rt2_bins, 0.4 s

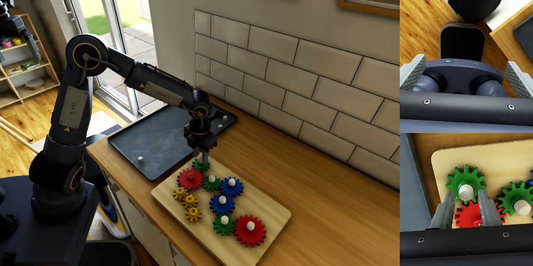R 202 -605 985, 0 0 -100, -71 -71 0, 32. L 378 -16 1286, 0 0 -100, 0 -100 0, 110. Base. Camera -381 -611 1627, 74 1 -67, -1 -100 -2

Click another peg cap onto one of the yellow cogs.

0 123 153 156 128 128 128 181 128 128 128 128 128 128 0 128 128 128
